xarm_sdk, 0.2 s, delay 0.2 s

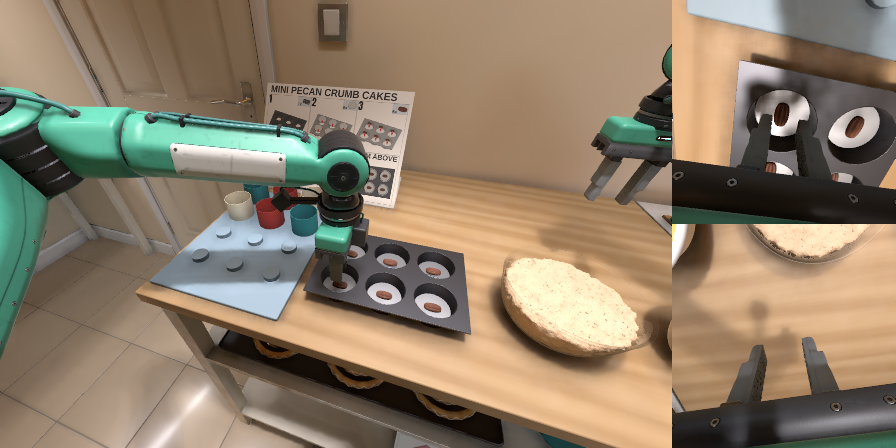R 521 -483 1013, 0 0 -100, 32 95 0, 36. L 471 -16 892, 0 1 -100, 95 -30 0, 24. Base. Head -1 38. Camera 141 -4 1254, 79 -2 -62, -2 -100 0
right.set_servo_cartesian([520.5, -483.2, 1013.2, -179.9, 0.1, 161.2])
right.set_gripper_position(277)
left.set_servo_cartesian([470.7, -15.7, 892.0, -179.9, -0.5, 72.6])
left.set_gripper_position(184)
base.move(0.0, 0.0, 0.0)
head.move(-1.2, 37.9)

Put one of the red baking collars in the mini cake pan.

right.set_servo_cartesian([520.3, -483.2, 1013.4, -180.0, 0.2, 161.2])
left.set_servo_cartesian([529.1, 30.1, 935.4, -179.9, -0.5, 98.0])
left.set_gripper_position(493)
